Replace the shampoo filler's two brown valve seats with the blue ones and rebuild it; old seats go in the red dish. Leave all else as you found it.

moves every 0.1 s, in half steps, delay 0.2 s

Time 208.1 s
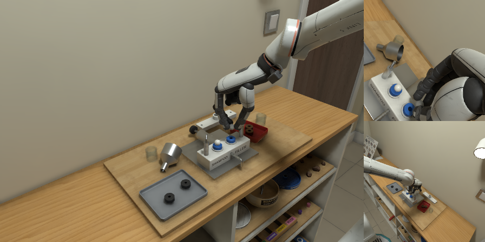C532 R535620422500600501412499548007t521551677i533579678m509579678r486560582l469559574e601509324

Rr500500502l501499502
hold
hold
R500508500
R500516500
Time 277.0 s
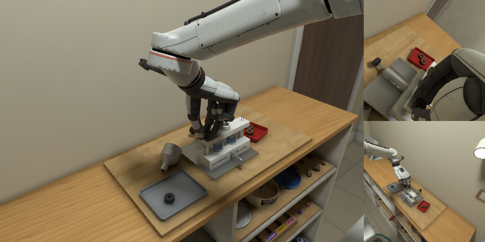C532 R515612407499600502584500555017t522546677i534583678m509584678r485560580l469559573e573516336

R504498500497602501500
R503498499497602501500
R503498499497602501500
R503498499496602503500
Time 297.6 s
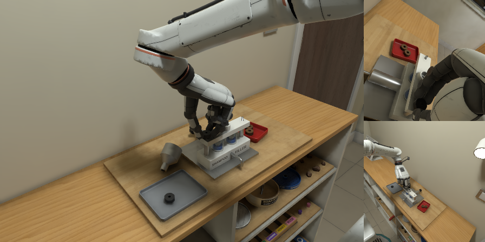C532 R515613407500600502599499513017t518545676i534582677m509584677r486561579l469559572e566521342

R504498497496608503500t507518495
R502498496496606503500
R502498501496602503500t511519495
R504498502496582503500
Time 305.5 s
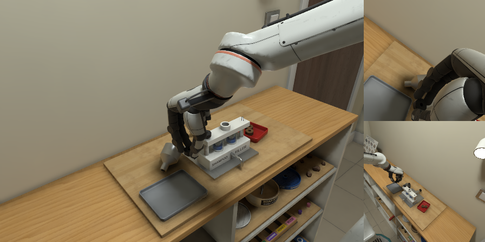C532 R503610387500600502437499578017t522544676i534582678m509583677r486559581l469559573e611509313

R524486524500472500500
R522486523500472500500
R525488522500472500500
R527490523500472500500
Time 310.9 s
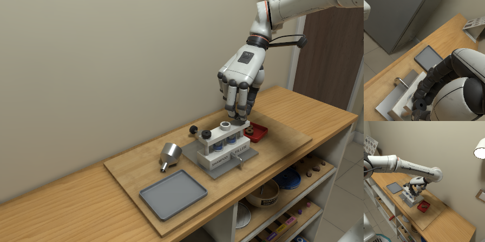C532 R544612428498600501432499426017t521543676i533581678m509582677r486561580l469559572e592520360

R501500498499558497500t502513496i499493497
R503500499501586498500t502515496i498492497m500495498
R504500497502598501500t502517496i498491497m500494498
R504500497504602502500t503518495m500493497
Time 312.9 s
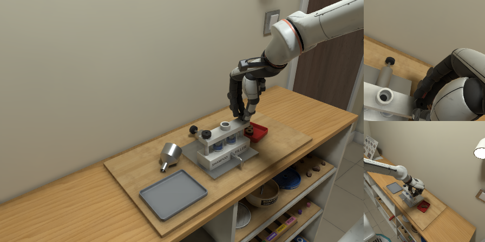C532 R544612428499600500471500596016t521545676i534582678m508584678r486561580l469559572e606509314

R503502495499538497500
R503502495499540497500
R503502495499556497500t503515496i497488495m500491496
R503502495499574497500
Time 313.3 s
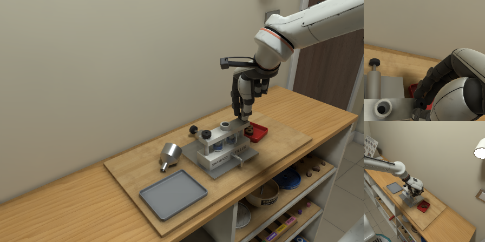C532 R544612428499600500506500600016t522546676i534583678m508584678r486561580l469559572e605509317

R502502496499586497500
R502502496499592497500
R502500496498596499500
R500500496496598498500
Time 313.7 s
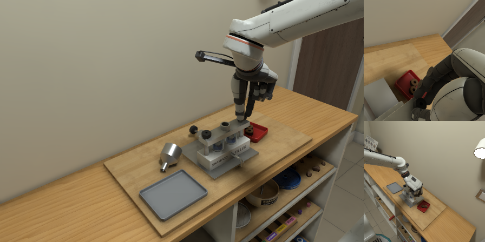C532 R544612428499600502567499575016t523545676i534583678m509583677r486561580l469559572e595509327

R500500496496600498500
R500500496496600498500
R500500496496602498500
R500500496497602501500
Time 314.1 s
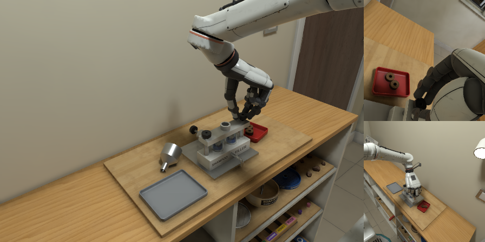C532 R544612428500600502600500508016t523545676i534582678m509583677r486561580l469559572e579516344

R500500496497602501500
R499500497497600501500
R499500497497602501500
R501500498498600504500t500515495m500493497
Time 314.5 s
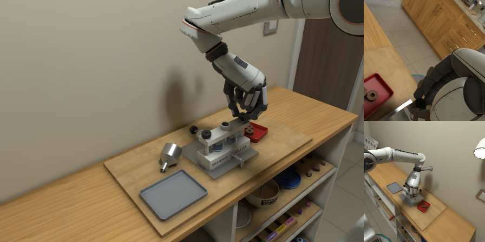C532 R544612428501600501582500443016t524545677i534582678m509582677r486561580l469559572e573526360

R501500498498600504500
R501498498499594502500
R501498498499584502500
R501498498501548503500
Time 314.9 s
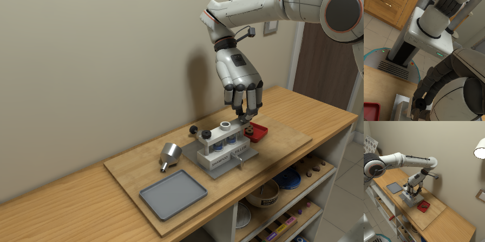C532 R544612428502600500520500402017t523544676i534582678m509582677r486561580l469559572e577529369

R501498498501514503500
hold
hold
Rt500512497i498492497m500496498
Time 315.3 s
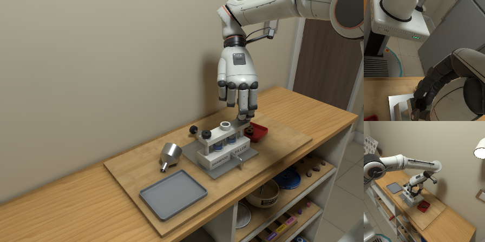C532 R544613428501600500498500400017t522544676i534581677m509582677r486561580l469559572e581528369

R501496498501496503500t500503499i499498499m500499499
R501496498502492501500t500499500i500501500m500501500
R501496498500484500500t500498500i500501500m500501500
R501498498500456500500t500498500i500501500m500502500
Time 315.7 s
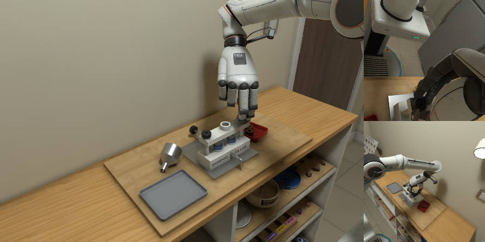C532 R544612428500600500500500400019t523543676i534583678m509583677r486561580l469559572e581528369

R501498498500426500500t500498500i500502500m500502500
R501498498501408498500t500495500i500508500m500509500r500499502l500499502
R501500498501400498500t499495500i499510499m500509500r500496505l500498505
R504500497501396498500t499498500i499509500m500507501r500497509l500498504
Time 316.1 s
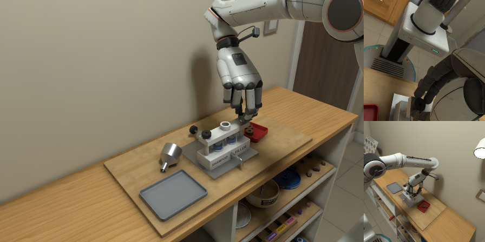C532 R544612428499600500547501412026t522540676i534587678m509587677r486561580l469559573e575529367

R504498497502394496500t499501500i500503500m500502501r500500506l501498507
R503498499502396496500r500500504l501500505
R503498499502396496500t500502500r500500503l501500504
R503496499501398498500r500500503l500500502
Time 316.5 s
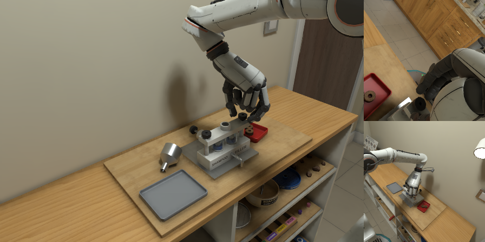C532 R544613428499600500598501482034t521538676i534594678m509594678r486558589l469557581e574522354

R501496498501396498500r500500503l500500502
R503496499503394499500r500500503l500500502
R503496499503396499500r500499502
R503496499502398501500r500499502l501499501
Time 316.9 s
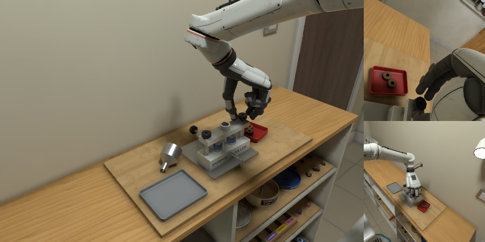C532 R544612428500600499582500557033t522539676i534594678m509594678r486558593l469556583e585513338

R502496496502400501500l501499501
R502496496502408501500
R504498497504420502500
R503498499503428504500
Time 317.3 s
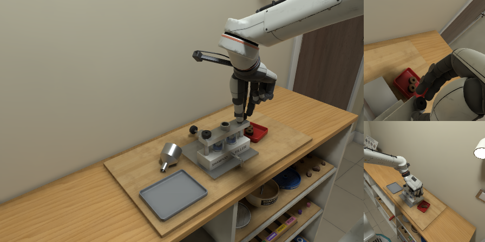C532 R544612428501600499524501597033t522539676i534594678m509594678r486557594l470555584e600509323

R501496498501440503500
R502496501502454501500
R502498501502462501500
R503498499501464503500
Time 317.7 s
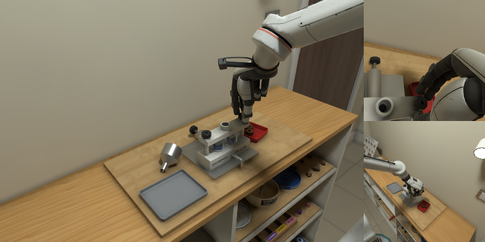C532 R544612428501600499486501599033t522539676i534594678m509594678r486557594l470555584e605509316

R503498499501466503500
R503498499502466501500
R502498501502464501500
R502500501499464502500
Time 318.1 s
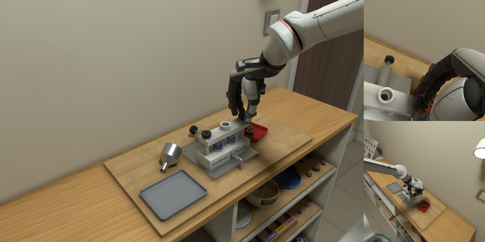C532 R544612428501600500461500592033t522539676i534594678m509594678r486557594l470555584e606509314

R502500501499466502500
R501498498499466502500
R501498498499466502500
R502498501499466502500
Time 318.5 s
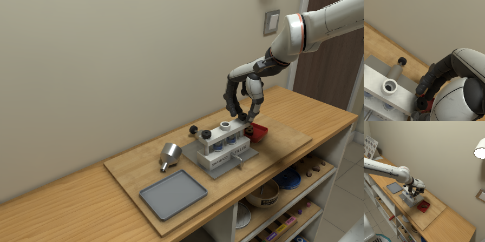C532 R544612428501600500438501578033t522539676i534594678m509594678r486557594l470555584e604509316

R502500501499460502500
R502500501499452502500
R500498500499448502500
R500498500500444500500
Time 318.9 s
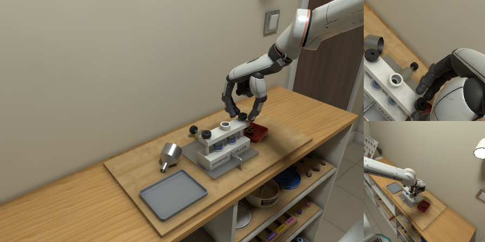C532 R544612428501600500417500555033t522539676i534594678m509594678r486557594l470555584e602509322

R503500499500434500500
R503502499497422501500
R502502501497412501500
R502502501496402498500
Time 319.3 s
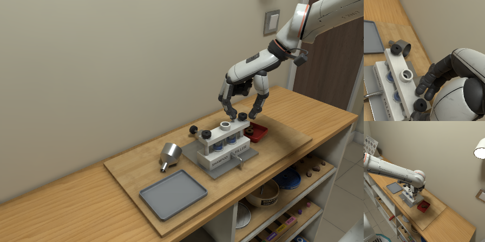C532 R544612428500600502400500508033t522539676i534594678m509594678r486557594l470555584e600510336

R503500499496398498500
R503502499496398498500
R503502499497422496500
R501502498496462495500
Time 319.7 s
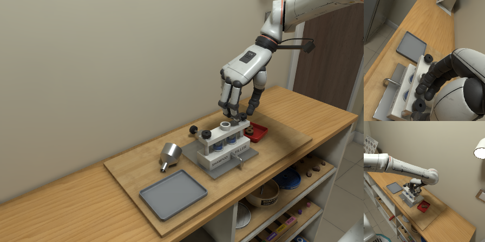C532 R544612428499600502423500436033t522539676i534594678m509594678r486557594l470555584e593518356

hold
hold
hold
hold
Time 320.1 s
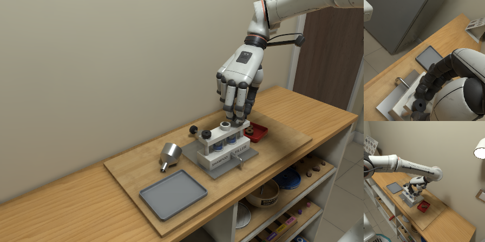C532 R544612428500600500435500424033t522539676i534594678m509594678r486557594l470555584e591521361

R503498499500502500500t500502500i500499500m500497500
R504498500t500504500i500496500m500495500
R504498500500502500500m500495500
R503498499500502500500t500504500i500496500m500495500
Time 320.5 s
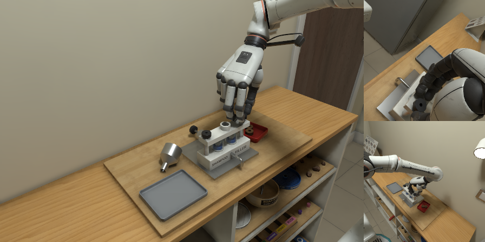C532 R544612428500600500434500425028t522542676i534592678m509590678r486557594l470555584e591521361

R501498498500502500500t499503500i500496500m500495500
R502500496500502500500t499503500i500496500m500495500
R502500496500504500500t500499500i500496500m500500499
Ri500496500
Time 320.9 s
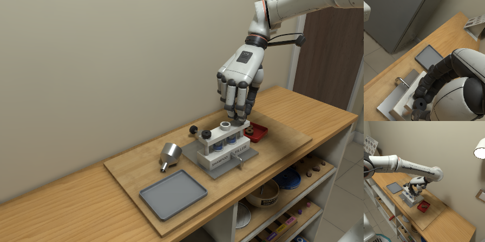C532 R544612428500600500433500426021t521544677i534587678m509586679r486557594l470555584e591521361

R501498498500504500500t500499500i500496501
R501498498500514500500i500496500
R503498499502550501500i500498500m500501500
R503498499502584501500t501507499i499498499m500498500r500500499l500500499
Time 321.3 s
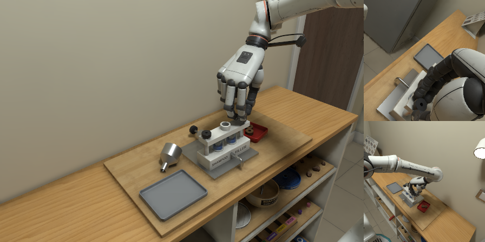C532 R544613428501600500425500434021t521542677i534583678m509587677r486557594l470555584e592520360

R504496497502600501500t501514497i498495498m499495499r500500496l500500497
R501498498504602502500t502520495i498491497m499491497l501501496
R501496498504594502500t502517495r500500496l501501496
R501496498504582500500t501518495i498489497m500491497r500500496l501501496
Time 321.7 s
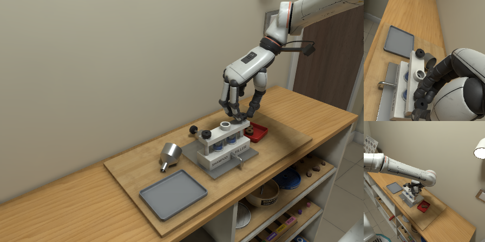C532 R544613428501600499400501502017t521546677i534583678m508586677r486557590l470556581e598512342

R501496498504574500500r500500496
R501496498504560500500r500501496l500501497
R503498499504552500500m500491496r500501496l500501497
R503498499503550499500
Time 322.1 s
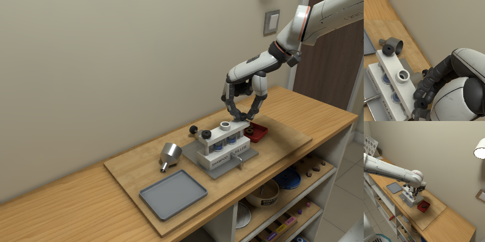C532 R544612428500600499412501547017t521546677i534582678m509586678r486557586l470557577e602509325

R503498499503548499500i498490496r499501496l500501497
R503498499503540499500
R504498500503536499500
R504498500501536498500r500502498l500501498
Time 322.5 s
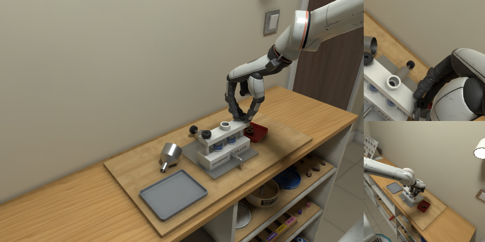C532 R544612428500600500436500577017t521546677i534582678m509586678r486558581l469559574e604509317

R503498499501534498500
R503498499501534498500
R505498498501534498500r499502499
R505498498501536498500
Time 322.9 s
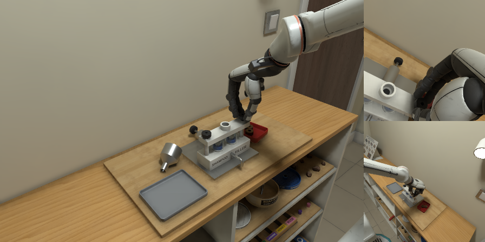C532 R544612428499600500459500591016t522546677i534583678m509586678r486560580l469559572e605509315

R504498500501536498500
R504498500501536498500
R504498500502536496500
R504498500500538496500
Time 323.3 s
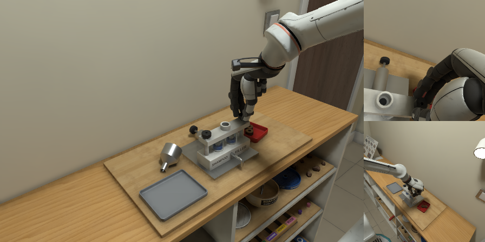C532 R544612428499600500485500599016t522547677i535583678m509586678r485561579l469560572e606509315

R505498498499550497500
R505498498501566498500
R505498498501580498500
R505498498499588497500
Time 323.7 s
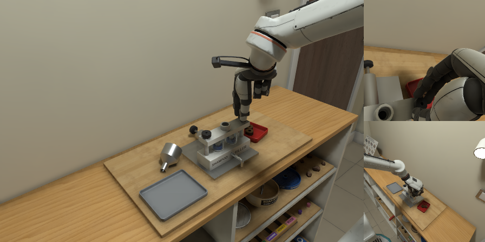C532 R544612428499600501521500598016t522547677i535583678m509586678r485561579l469560572e602509319

R505498498497596496500
R505498498496600498500
R505498498498602499500t498517494
R505498498498602499500
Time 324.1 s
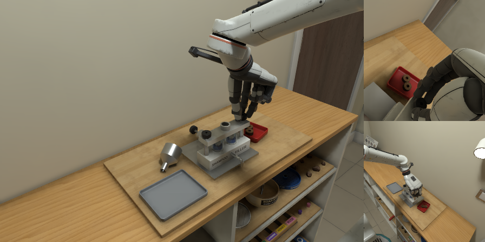C532 R544612428499600501580500560016t523546677i535583678m509585677r485561579l469560572e588511334

R504498497496604498500
R502498496496604498500
R503498495497602501500
R503496495496602503500
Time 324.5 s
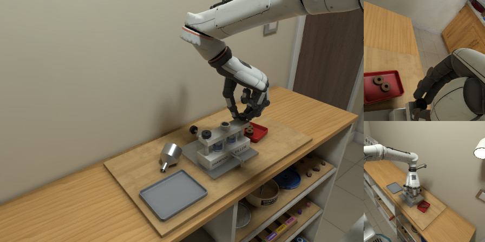C532 R544612429501600502599500486017t522545676i534582678m509584677r485561579l469560572e575520351

R502496496496602503500
R500498496496604503500
R500496496498600504500
R500496496498596504500
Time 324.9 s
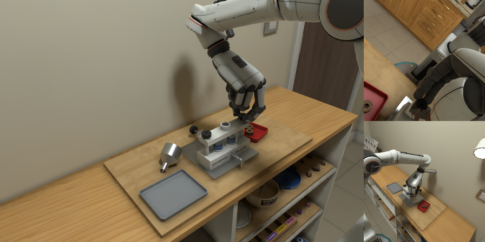C532 R545613428501600501552500414017t521545676i534581678m509584677r485561579l469560572e574528365

R499496497498590504500
R499494497498564504500
R499494497500526504500
hold
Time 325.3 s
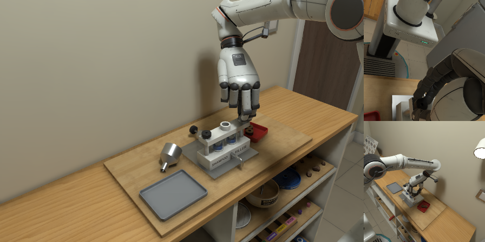C532 R545613428502600500499500400017t520545676i534581678m509585677r485561579l469560572e580529369

R499494497501500503500
hold
Rt501517495i498493498m500493497
R499496497t500508498i499497499m500497499
R499496497499498502500t500499500i500500499m500501500
R499496497499494502500i500501500
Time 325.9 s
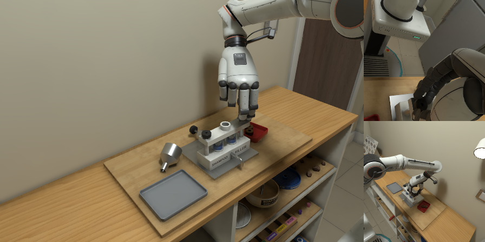C532 R545613428501600500498500400017t520545676i534582678m509585677r485561579l469560572e581528369

R499498497502490501500t500499500i500502500m500502500
R499498497502466501500t500498500i500502500m500502500
R499498497500434500500t500496500i500504500m500504500
R498500499500412500500t500494500i500510500m500506500r500498506l501498505
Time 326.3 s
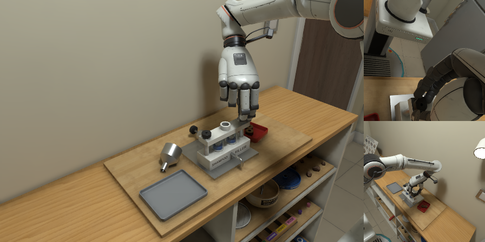C532 R545612428500600501518501402023t521542677i534584678m509588678r485561579l469560572e579529368

R501500498500402500500t500496500r500498505l500498504
R501500498499398497500t501500500r500497509l501497508
R501498498500396496500i499502500r500500506l500499505
R501498498502396496500m500501500r500500505l501500504
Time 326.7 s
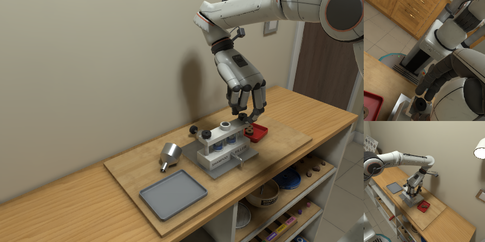C532 R544613428499600500573501432034t521537677i534593678m509593678r485559585l469557577e573527363

R503498499501396498500r500500503l501500502
R503498499501396498500r500500503l501500502
R501496498501396498500r500500502l500500502
R501496498500396500500r500499502l500500502
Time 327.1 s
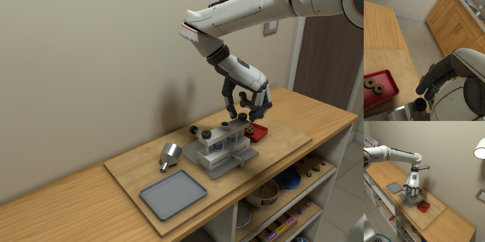C532 R545613428500600500600500504034t521539677i533594678m509594678r486558591l469556582e577518348

R502498496502398501500
R504498497502398501500r500499501l501499501
R504496497502398501500l501499501
R501496498502404501500
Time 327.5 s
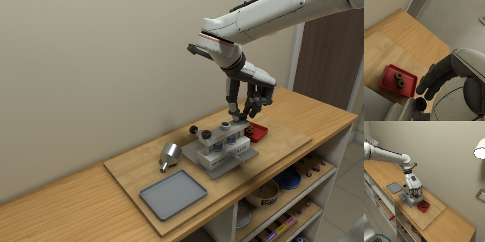C532 R544613428501600499567500574034t521539677i533594678m509594678r486557593l469556584e592510331

R501498498502418501500
R501498498501428503500
R501498498501436503500
R503496499503450504500
